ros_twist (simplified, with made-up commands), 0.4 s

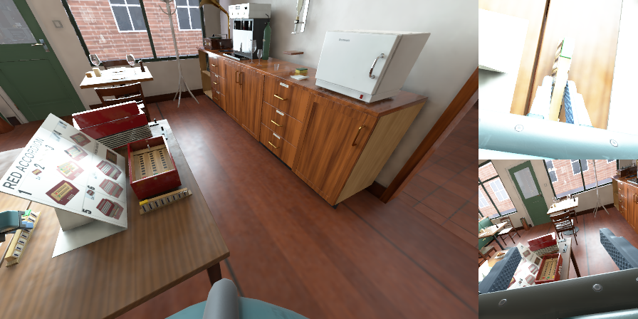R 398 -193 609, 83 56 -7, 55 -83 -8, 110. L 466 640 28, 50 20 -84, 38 -92 0, 19. Base. Head -4 38. Camera 115 -6 534, 78 -6 -62, -7 -100 0

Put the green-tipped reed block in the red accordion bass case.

right_twist: {linear: {x: 0.000, y: 0.000, z: 0.000}, angular: {x: 0.00, y: 0.00, z: 0.00}}
right_gripper: {position: 0.110}
left_twist: {linear: {x: -0.029, y: -0.014, z: 0.061}, angular: {x: 0.00, y: 0.00, z: 0.00}}
left_gripper: {position: 0.000}
cmd_vel: {linear: {x: 0.000, y: 0.000}, angular: {z: 0.000}}
head: {pan: 0.00, tilt: 0.00}
